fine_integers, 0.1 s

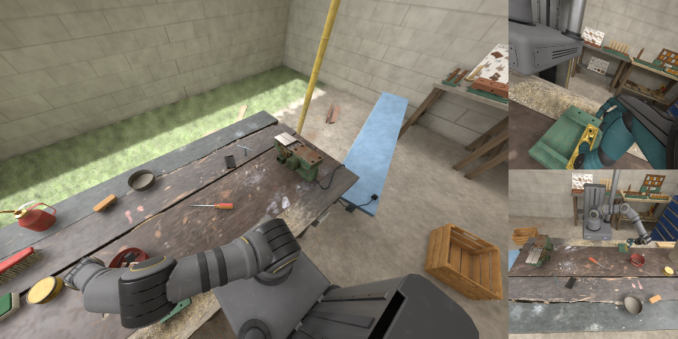R 215 344 867, -4 -44 -90, -99 11 -1, 30, tips 13 10 91, 13 69 91, 6 36 62. Base. Head -38 52. Camera -1 113 1559, 49 -39 -78, -62 -78 0
21544,34409,86717,18463,-20732,4389,3027,1324,965,9081,1292,6876,9118,554,3629,6191,0,0,0,-6689,8994

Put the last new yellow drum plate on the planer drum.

21594,34320,85595,18476,-20765,4378,3018,1312,1040,9074,1292,6886,9122,555,3629,6200,6,6,0,-6675,8993
